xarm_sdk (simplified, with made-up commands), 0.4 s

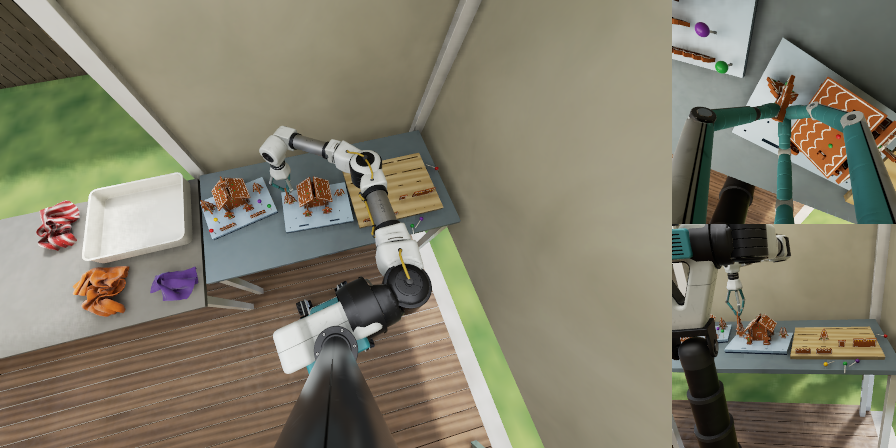R 648 -42 153, 1 2 -100, -21 -98 -2, 1, tips 0 -11 198, 4 3 198, -4 3 198. Base. Camera 29 -29 1188, 33 -14 -93, -40 -92 0
arm.set_servo_cartesian([648.1, -42.3, 153.4, -178.9, -0.3, -12.0])
arm.set_gripper_position(7)
arm.move_thumb(0.0, -11.0, 198.0)
arm.move_index(3.8, 3.4, 197.9)
arm.move_middle(-4.1, 3.3, 198.1)
base.move(0.0, 0.0, 0.0)

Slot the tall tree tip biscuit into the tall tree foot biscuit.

arm.set_servo_cartesian([647.6, -42.0, 122.1, -178.9, -0.3, -11.9])
arm.set_gripper_position(98)
arm.move_thumb(0.0, 7.2, 190.9)
arm.move_index(-17.5, -10.1, 186.8)
arm.move_middle(18.6, -11.2, 185.9)
base.move(0.2, -0.2, 0.0)
